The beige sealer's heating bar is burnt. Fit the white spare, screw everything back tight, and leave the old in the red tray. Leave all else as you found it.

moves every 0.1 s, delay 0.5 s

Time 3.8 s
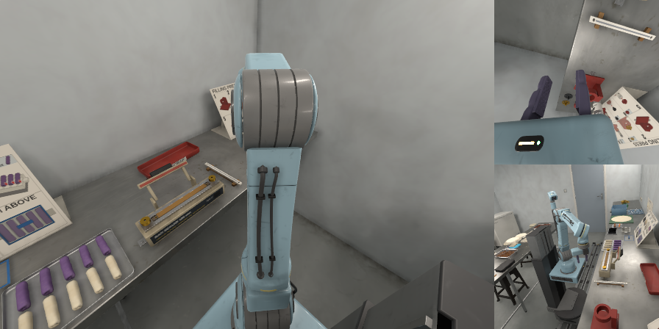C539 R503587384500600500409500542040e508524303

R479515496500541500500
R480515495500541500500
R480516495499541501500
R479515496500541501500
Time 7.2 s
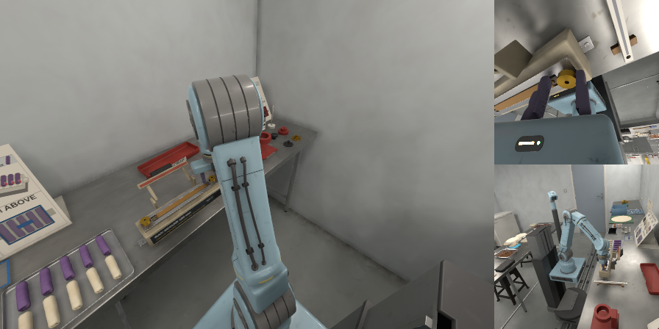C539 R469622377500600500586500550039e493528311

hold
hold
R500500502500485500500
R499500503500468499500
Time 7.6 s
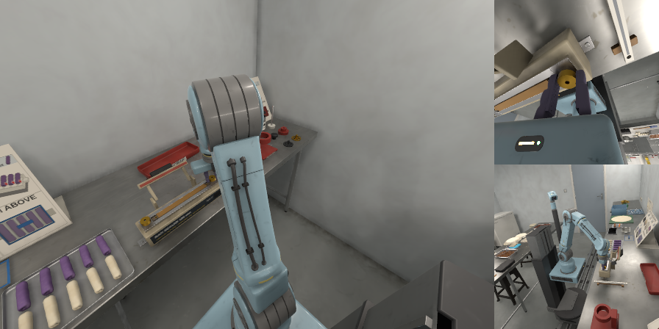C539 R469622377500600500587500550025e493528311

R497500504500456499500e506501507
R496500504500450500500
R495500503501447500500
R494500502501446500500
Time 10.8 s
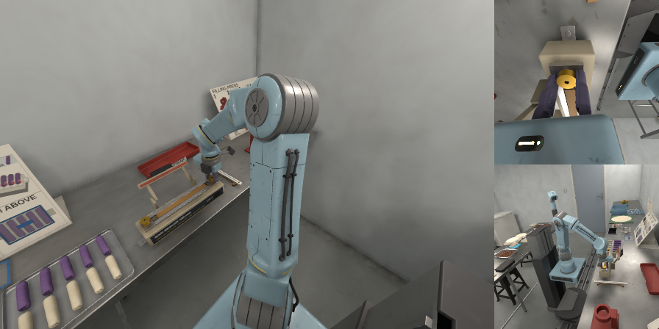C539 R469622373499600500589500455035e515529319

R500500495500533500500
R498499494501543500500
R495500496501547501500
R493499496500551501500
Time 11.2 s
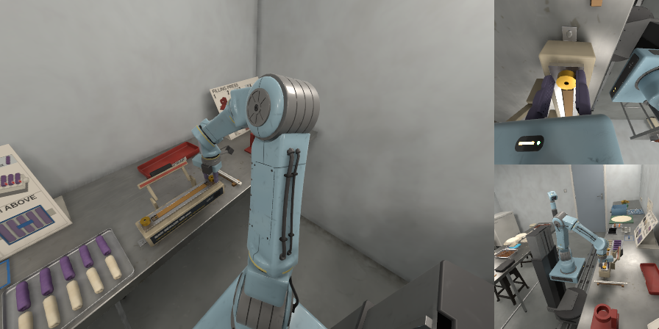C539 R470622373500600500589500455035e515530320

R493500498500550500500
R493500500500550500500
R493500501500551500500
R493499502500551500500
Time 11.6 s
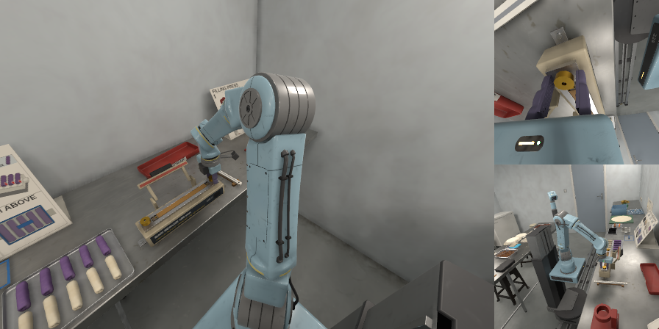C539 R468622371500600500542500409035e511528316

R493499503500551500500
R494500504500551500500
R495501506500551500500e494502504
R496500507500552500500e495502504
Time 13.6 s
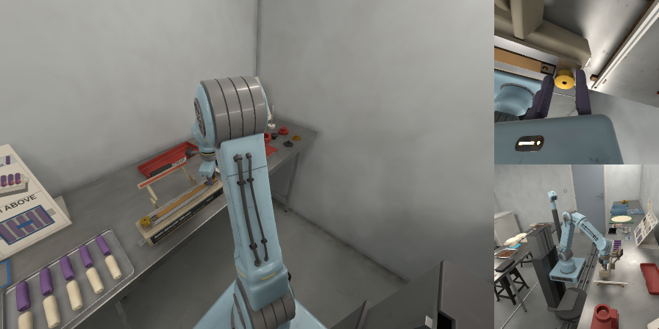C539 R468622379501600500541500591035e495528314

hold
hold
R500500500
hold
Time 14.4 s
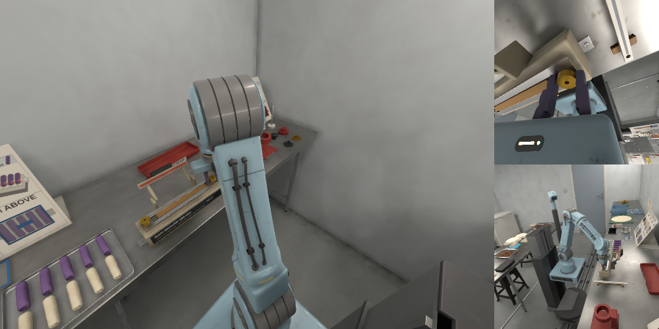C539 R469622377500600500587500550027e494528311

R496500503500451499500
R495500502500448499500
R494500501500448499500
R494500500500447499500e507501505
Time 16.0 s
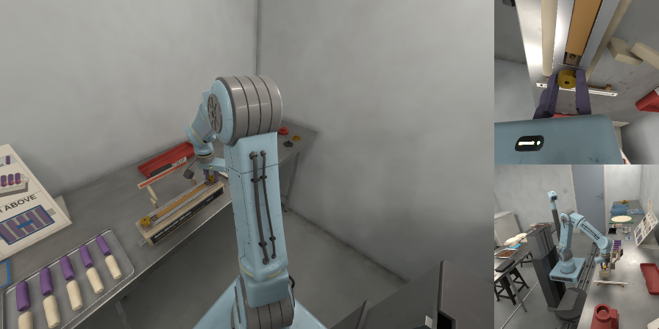C539 R463622375500600500400500503027e501528315

R505501496500448500500
R506501497500448500500
R506501499500450500500
R506501500500450499500
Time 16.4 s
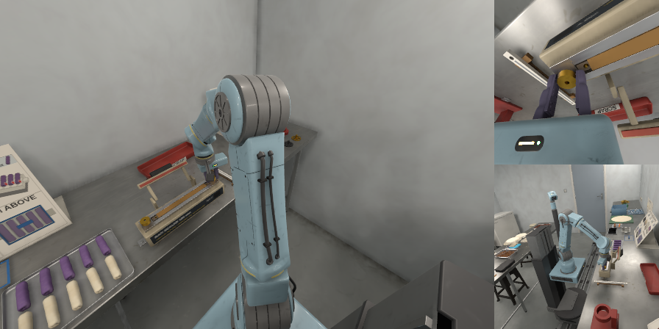C539 R464622372500600500435500424027e504528315

R506501501500449499500
R505501502500448500500
R505501503500448500500e513503508
R504501503500453500500
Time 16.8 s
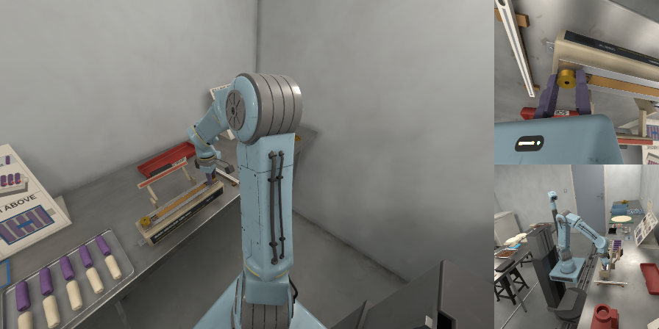C539 R466622372500600500496500400027e508528315

R503501503500463500500
R501502502500476500510
R500502500500489500508
R500501500
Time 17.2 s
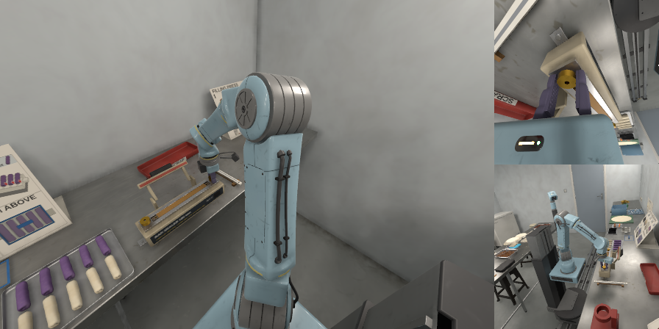C539 R469621373500600500573500432027e512528317

hold
hold
hold
R500500498500516500500
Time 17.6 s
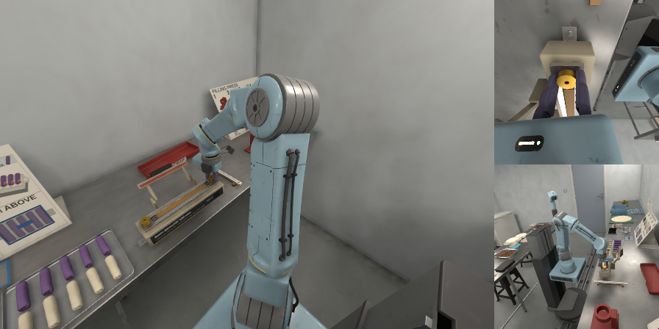C539 R469622373500600500590500456036e515529319

R500500495500532500500
R498500494500542500500
R495500495500548500500
R493500496500550500500
R493500498500550500500
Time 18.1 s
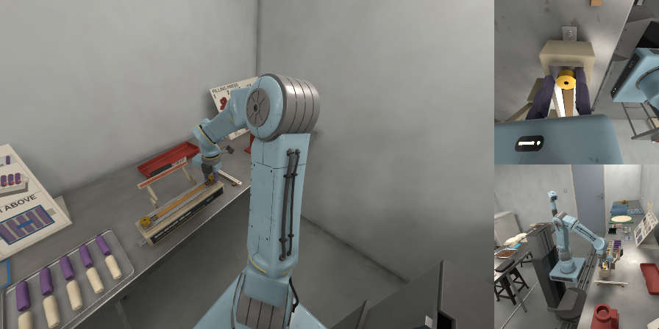C539 R470622373500600500585500448035e514529318

R493499499500551500500
R492499501500551500500
R493500502501551500500
R494500503500550500500
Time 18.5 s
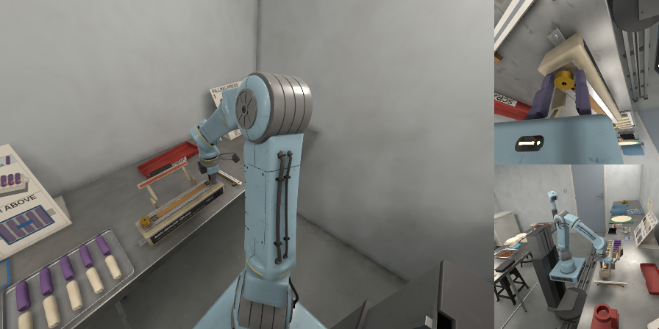C539 R468622371500600500534500406035e510528315

R494500504500550500500
R495500506500551500500e495502504
R496500507500552500500
R498500508500553501500
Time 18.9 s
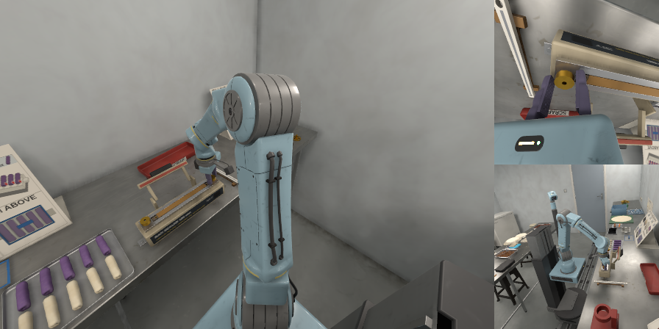C539 R464622371500600500450500413035e505527314

R498500507500553501500
R500499508500554500500
R502500508500554500500
R504500507500555500500
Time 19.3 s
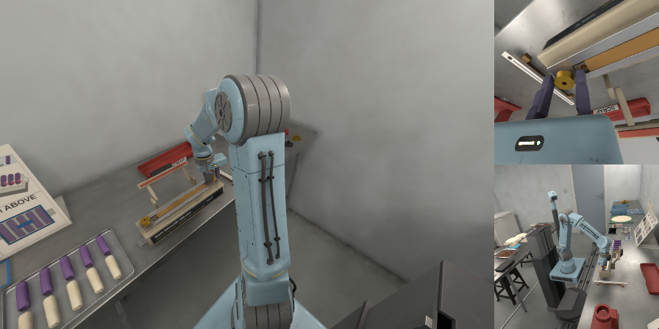C539 R463622373500600500407500463035e502528315

R505500506500556500500
R506500505500556500500
R508500504500556501500
R508500502500556501500
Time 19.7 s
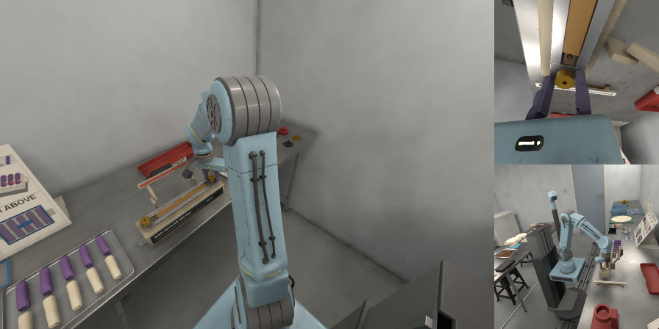C539 R463622377500600500414500550035e499529316

R508500500500555501500
R508500499500555500500e499499496
R508500497500554500500
R507500496500552501500
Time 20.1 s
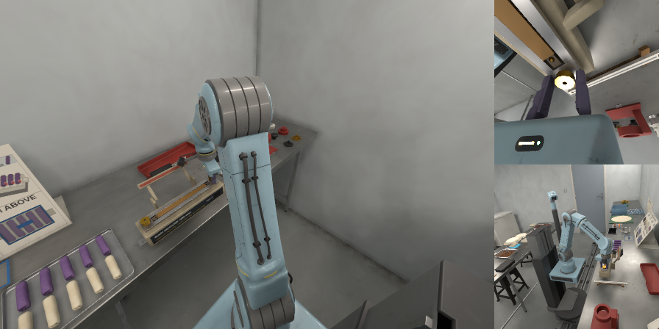C539 R466622379500600500480500598035e496529315

R503499495500544501500
R500500495500533500465
R499500497500519500500
R500500498500507500500
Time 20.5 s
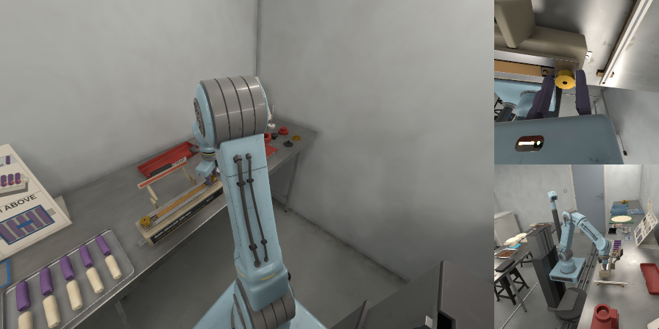C539 R469622378500600500558500581035e495528313

hold
hold
hold
R500500500500499500500
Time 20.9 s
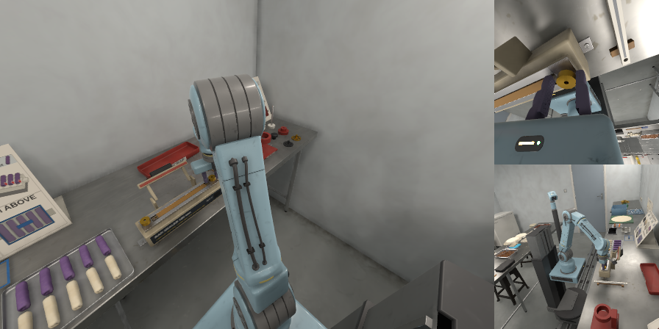C539 R469622377500600500586500551028e494527310

R500500501500487500500
R499500502500472500500
R497500503500459500500
R496500504500451499500
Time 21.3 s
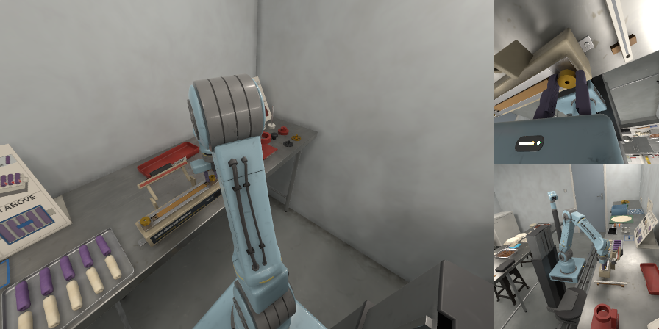C539 R469622377500600500587500550026e494527310

R495500504500447499500
R494500503500446499500
R494500501501447499500e506501506
R493500500501446499500e507500505
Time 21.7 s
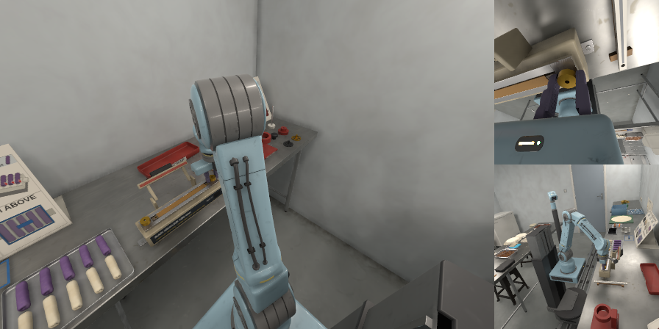C539 R469622377500600500563500578025e494528311

R493500498501444500500
R494500497501444500500
R495500496501445500500
R496501495501446500500
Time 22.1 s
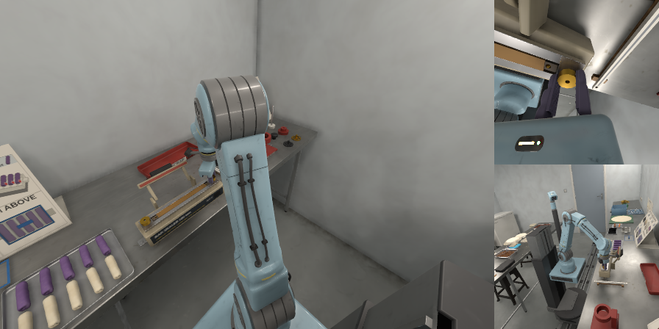C539 R466622378500600500489500599025e496528314

R497501494501446500500
R498501494501447500500
R499501493501446500500
R501501493501448500500e510499499
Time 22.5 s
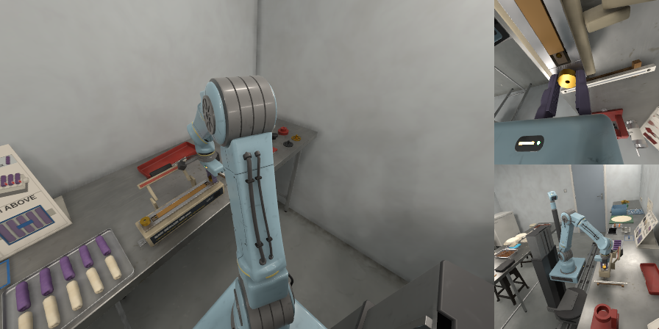C539 R464622377500600500419500559025e498528315

R502501493500447499500e511499500
R503501494500447499500
R504501494500448499500
R505501495500449499500
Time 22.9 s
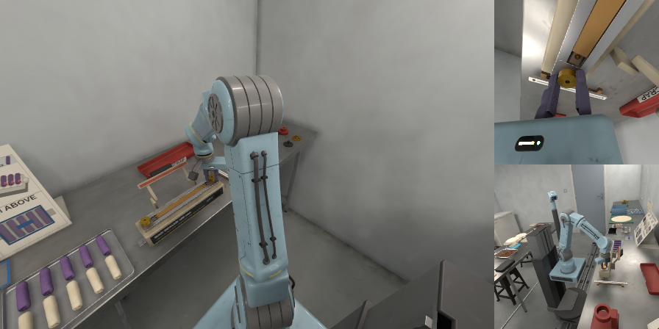C539 R463622375500600500402500482025e501528315

R506501496500450499500
R506501497500450499500
R506501499500449499500
R506502500500449499500e512502504
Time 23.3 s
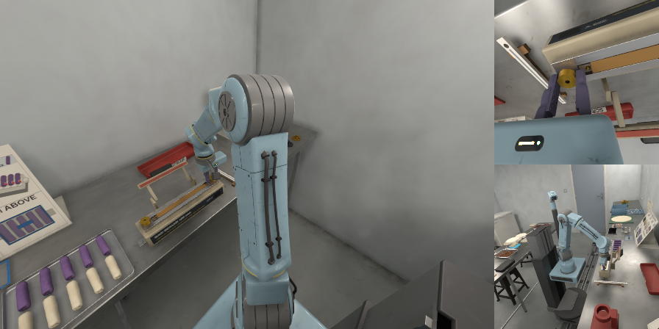C539 R464621372500600500443500418025e505528315

R506502501500449499500e513502506
R506502502500447499500
R505502503500453499500
R504502503500463499500
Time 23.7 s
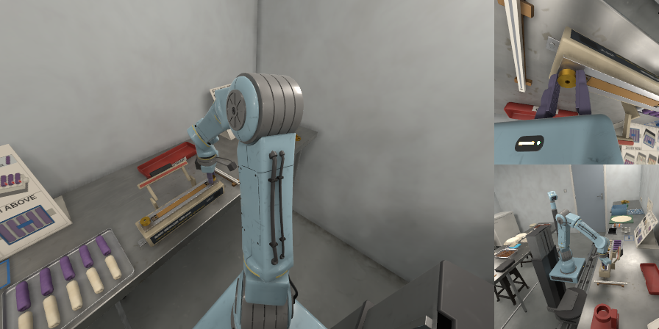C539 R467621372500600500516500401025e508528315

R503502502500475499510
hold
R500501500500498500500
hold
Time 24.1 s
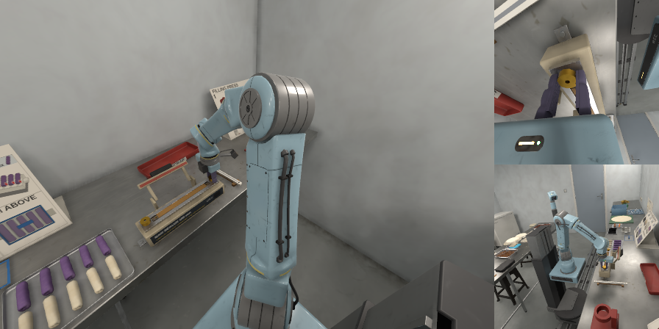C539 R469621373500600500582500443025e513529318

hold
hold
R501500497500516500500
R500500495500532500500
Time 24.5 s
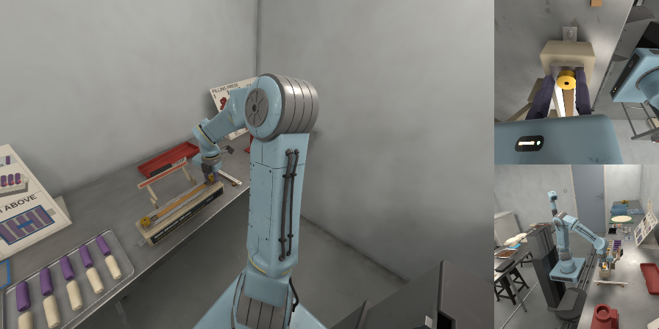C539 R469622373500600500590500457035e515529319

R498500494500542500500
R495500495500548500500
R494499496500551500500
R493499498500551500500
R492500499500551500500
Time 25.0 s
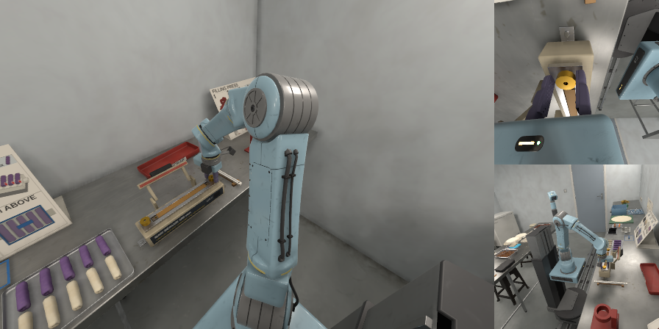C539 R469622372500600500573500431035e513528317

R492500501500551500500
R493500502501551500500
R494500503501551500500
R494500505500551500500e495502503
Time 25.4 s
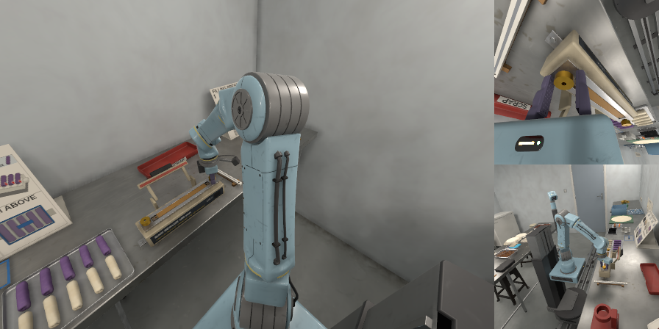C539 R467622371500600500506500400035e508527314

R495500506500552501500
R496500507500552501500
R497499507500553500500
R499500508500553500500
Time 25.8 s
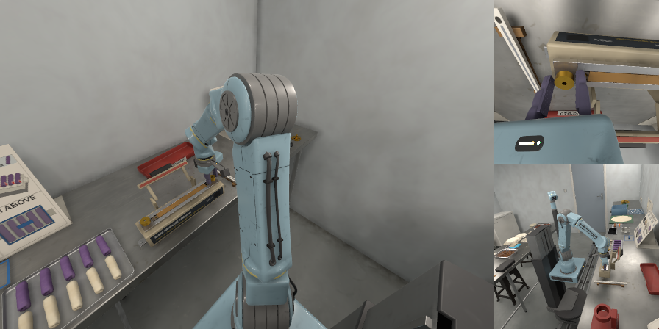C539 R464622372500600500435500424035e504527314

R501500508500554500500
R502500507500554501500
R503500507500555501500
R505500507500556500500
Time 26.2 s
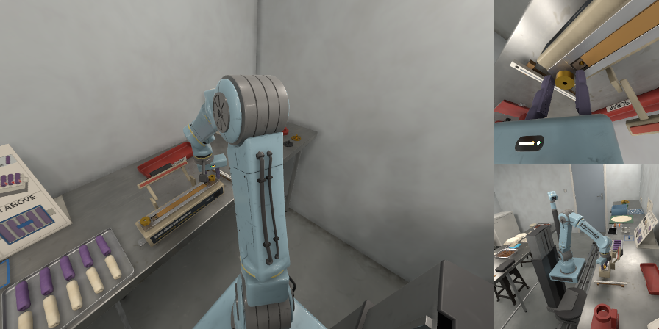C539 R462621375500600500400500492035e501528315

R507500506499556500500
R507500504500556501500
R508500502500556501500
R508500500500555500500e499499497
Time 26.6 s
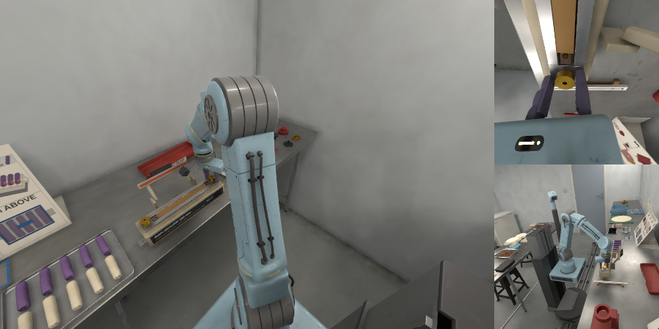C539 R463621377500600500420500559035e498528315

R508500498500555500500
R508500497500555501500
R506500496500553501500
R504500495500544500500
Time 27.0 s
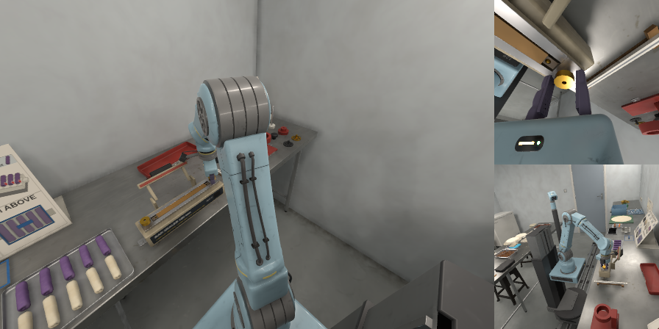C539 R466622379500600500500500600035e495529314

R501500494500533500465
R500500496500520500500
hold
hold
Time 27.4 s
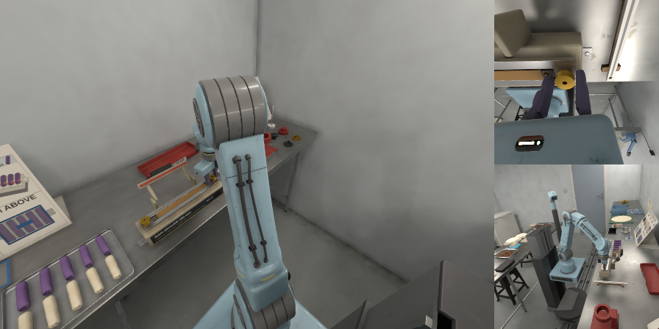C539 R469622378500600500566500575035e494528312

hold
hold
R500500501500499500500
R499500502500488500500
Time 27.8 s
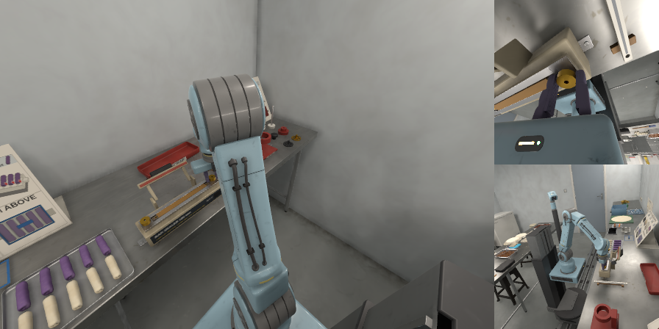C539 R469622376500600500587500550027e494527310

R498500503500472500500
R496500504500459500500
R495500504500451500500
R494500503500447500500
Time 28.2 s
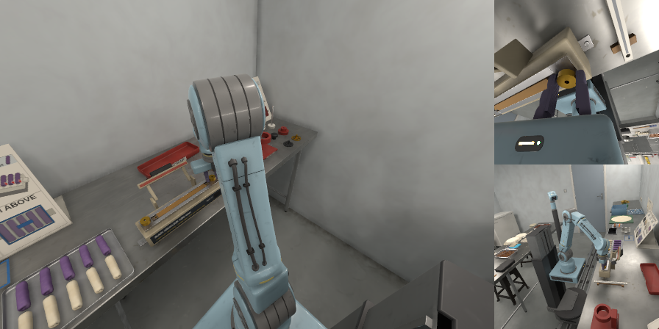C539 R469622377500600500585500552026e494527310

R494500502500447499500
R493500501500446499500e507501506
R493500499500445500500
R493500498500444500500
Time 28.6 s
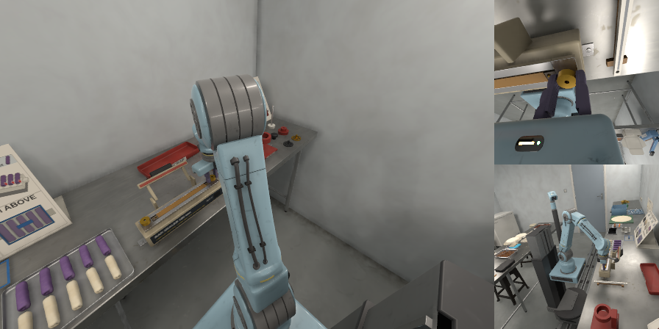C539 R468622378500600500538500592026e495528312

R494500496500444500500
R495500495500445500500
R496500494500445500500
R497500493500446500500
